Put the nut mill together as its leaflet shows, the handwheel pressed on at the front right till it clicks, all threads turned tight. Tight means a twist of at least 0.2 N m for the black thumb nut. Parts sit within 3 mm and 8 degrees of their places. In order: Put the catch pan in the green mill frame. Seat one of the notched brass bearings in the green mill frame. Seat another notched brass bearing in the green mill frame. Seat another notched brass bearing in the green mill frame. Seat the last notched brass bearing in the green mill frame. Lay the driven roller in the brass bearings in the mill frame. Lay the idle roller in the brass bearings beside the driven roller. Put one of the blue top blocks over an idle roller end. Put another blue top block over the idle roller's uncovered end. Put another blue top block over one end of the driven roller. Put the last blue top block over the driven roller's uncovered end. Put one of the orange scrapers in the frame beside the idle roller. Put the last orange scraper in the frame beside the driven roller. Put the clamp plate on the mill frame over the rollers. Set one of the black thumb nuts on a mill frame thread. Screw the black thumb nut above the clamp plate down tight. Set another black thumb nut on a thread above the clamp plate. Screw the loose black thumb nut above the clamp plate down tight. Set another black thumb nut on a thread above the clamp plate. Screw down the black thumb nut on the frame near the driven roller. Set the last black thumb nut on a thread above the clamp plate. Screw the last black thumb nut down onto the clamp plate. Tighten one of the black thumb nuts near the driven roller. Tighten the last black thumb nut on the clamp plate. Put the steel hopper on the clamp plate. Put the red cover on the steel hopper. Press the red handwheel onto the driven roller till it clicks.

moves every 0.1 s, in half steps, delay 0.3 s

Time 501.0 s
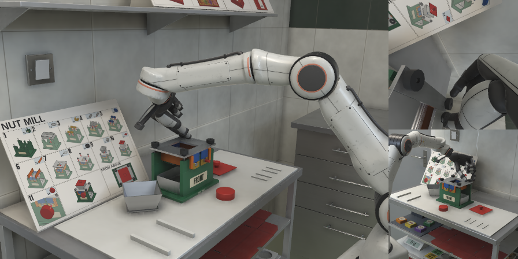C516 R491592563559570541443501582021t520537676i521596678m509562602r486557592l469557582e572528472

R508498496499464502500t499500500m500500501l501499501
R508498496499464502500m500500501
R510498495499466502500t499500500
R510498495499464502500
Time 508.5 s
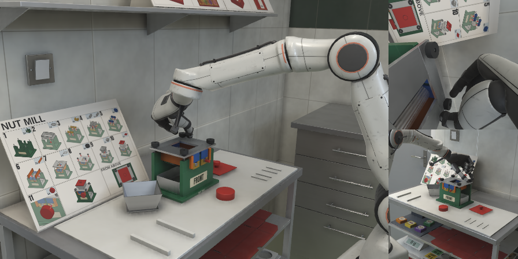C516 R491591563534569563412501547019t522538677i522595678m509562605r486557593l470555585e592516466

R511498500497466501500
R509498499497468501500
R506496500499480502500
R504498499499492502500
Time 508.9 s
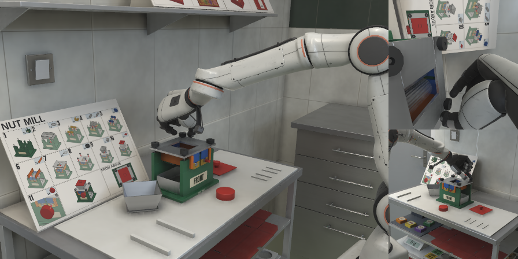C516 R492592562517569570402501522019t522538677i522595678m509562605r486557593l470555585e601513464

hold
hold
R504500501t500502500i500497500
R504502501499500502500t500505500i500494500
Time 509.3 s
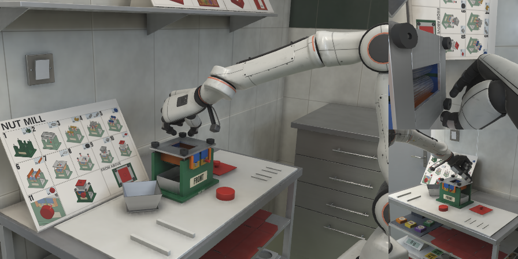C516 R492592562507570572400500510019t522538677i522595678m509562605r486557593l470555585e604513463

hold
Rt500504500i500494500
Rt500504500i500494500
R501498498500502500500t500504500i501494500
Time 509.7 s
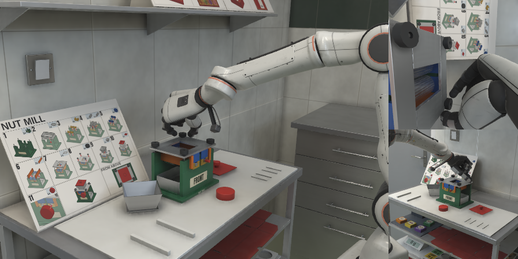C516 R492592563507570571400500510014t522541677i522592678m509562605r486557593l470555585e604513463

R498498499500514500500t500504500i500499499
R497500501500526500500t501513496i502485495m500500498r500500499l500500498
R497500501500532500500t503527490i505472489m500500495r500500496l501500496
R497498501500532500500t505539484i507461483
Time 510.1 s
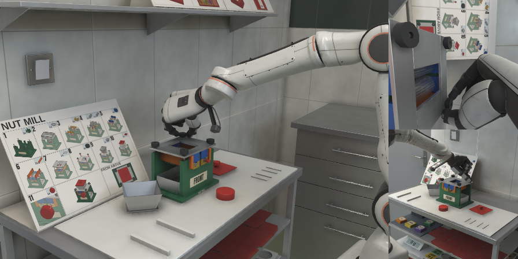C516 R492592562508570571401500511009t521544677i522587679m509562605r486557593l470555585e603513463

R498496499502524501500m500500495r500500496l501501496
R501498498502516501500m500500496r500500496l501501496
R501496498501512498500t508539484m500500496r500500496
R501496498501512498500m500500496r500501496l500501497
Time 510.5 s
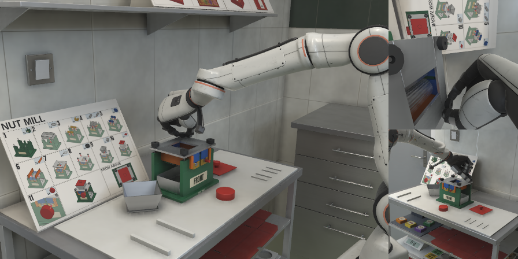C516 R492592563523570567405500533007t519545676i523585678m509562601r486557590l470555581e597515465

R501496498500512500500i506464484m500500496r500501496l500501497
R501496498500512500500m500500496r500501496l500501497
R501498498501512498500m500500496r499501496l500501497
R501498498500512500500m500501496
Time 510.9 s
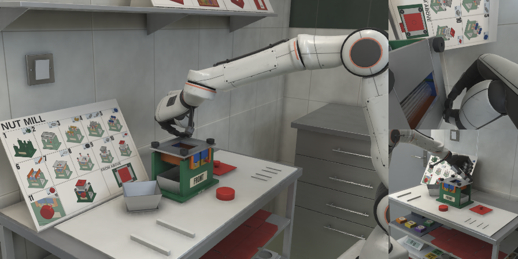C516 R491592563529570566409499541007t519545676i523585678m509562596r486558585l470557577e594516466

R499496496500510500500
R499496496500510500500t510538484m500502498r500502499l500501499
R499496497500512500500
R499496497500512500500
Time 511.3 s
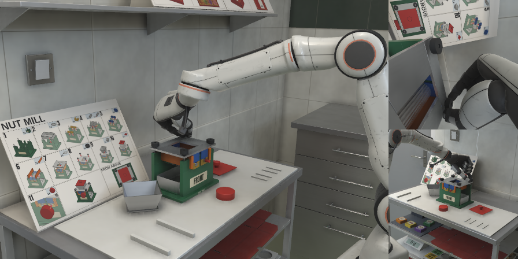C516 R492592563534570563412499548007t519546676i522585678m509563591r486558581l469558574e591517467

R499498497500510500500r499502499
R499498496500510500500
R499498496500512500500
R499498496500512500500
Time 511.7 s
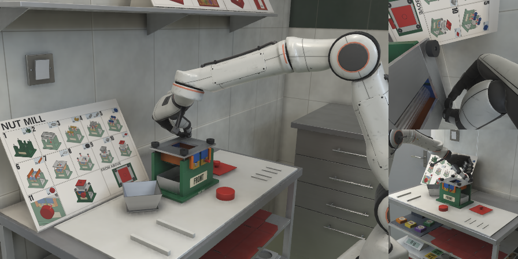C516 R492592563539570561416499554008t519545676i523584677m509564589r486560580l469559573e588518467

R499498497498512499500
R501498498498512499500t511539484i506465485
R501498498500512500500
R501498498500510500500
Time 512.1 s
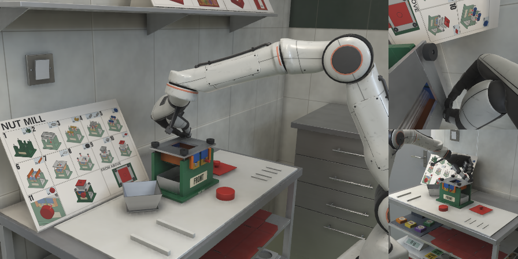C516 R491592563543570558420499560007t519546676i522584678m509564589r485561580l469559573e584520468

R501500498500510500500
R501500498500512500500
R501500498498512499500
R501500498498512499500
